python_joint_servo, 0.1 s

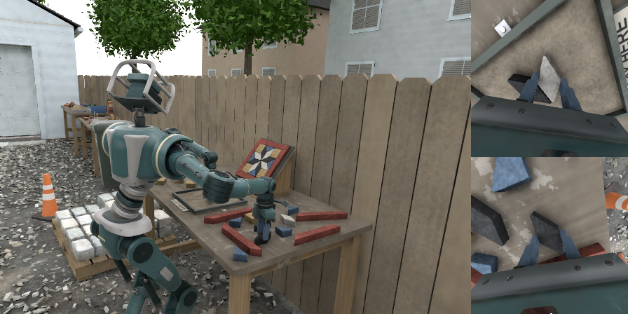R joints 103 108 -117 116 -100 79 36, 263 -496 34, -1 1 -100, -44 -90 0, 40. L joints 88 5 -103 94 -93 77 -60, 382 -54 44, 0 0 -100, -50 87 0, 40. Torso joints 377. Base. Camera -683 -1189 623, 72 65 -23, 68 -74 3
right.servo_j([1.793, 1.890, -2.043, 2.030, -1.741, 1.381, 0.631])
right.gripper.move(0.040)
left.servo_j([1.544, 0.091, -1.794, 1.649, -1.617, 1.351, -1.055])
left.gripper.move(0.040)
torso.move(0.377)
base.move(0.000, 0.000, 0.000)

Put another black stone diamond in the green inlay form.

right.gripper.move(0.034)
left.servo_j([1.543, 0.091, -1.796, 1.648, -1.618, 1.350, -1.055])
left.gripper.move(0.050)
